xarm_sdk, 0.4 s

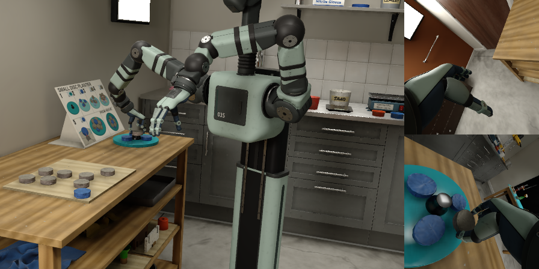R 22 -631 68, 1 2 -100, -88 47 1, 31, tips 13 9 105, 12 67 105, 5 38 53, -8 36 47. L 515 84 278, 0 0 -100, -100 0 0, 81, tips 13 10 103, 18 -89 104, 3 -89 105, -11 -90 102. Base. Camera 1334 951 549, -73 -65 -23, -68 73 6
right.set_servo_cartesian([22.4, -630.6, 67.9, 179.7, 1.3, -117.9])
right.set_gripper_position(323)
right.move_thumb(13.5, 9.1, 104.6)
right.move_index(12.0, 66.8, 105.2)
right.move_middle(5.4, 38.0, 53.0)
right.move_ring(-8.4, 35.9, 47.2)
left.set_servo_cartesian([515.4, 84.5, 278.1, 179.9, 0.1, -90.0])
left.set_gripper_position(850)
left.move_thumb(12.6, 10.3, 103.3)
left.move_index(17.8, -89.0, 104.3)
left.move_middle(3.4, -89.5, 105.3)
left.move_ring(-10.6, -90.1, 102.1)
base.move(0.0, 0.0, 0.0)

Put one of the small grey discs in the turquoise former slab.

right.set_servo_cartesian([19.5, -632.8, 38.7, 179.6, 1.3, -117.9])
right.set_gripper_position(160)
right.move_thumb(14.6, 27.3, 102.4)
right.move_index(14.5, 49.3, 102.4)
right.move_middle(5.4, 38.0, 52.9)
right.move_ring(-8.4, 35.1, 47.9)
left.set_servo_cartesian([515.5, 84.1, 278.1, 179.9, 0.1, -90.0])
